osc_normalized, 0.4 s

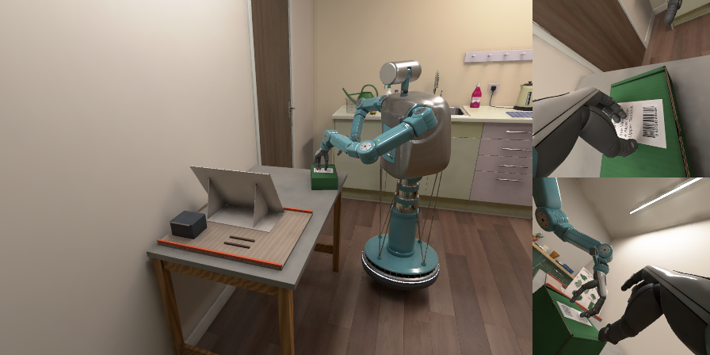R 387 -202 166, 64 57 -51, 39 34 86, 54, tips 15 0 125, 15 94 125, 7 44 74. L 505 -51 94, -2 19 -98, -49 85 18, 43, tips 15 -17 124, 21 -73 125, 4 -77 126. Base. Camera 842 1773 771, 0 -93 -37, -100 2 -6

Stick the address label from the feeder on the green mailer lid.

[0.000, 0.000, 0.000, 0.000, 0.000, 0.000, -0.13, 0.000, 0.000, 0.000, 0.000, 0.000, 0.000, 0.000, 0.000, 0.000, 0.103, -0.016, 0.086, 0.000, 0.000, 0.000, -0.13, 0.000, 0.000, 0.000, 0.000, -0.017, -0.005, 0.000, 0.000, 0.000, 0.000, 0.000, 0.000]
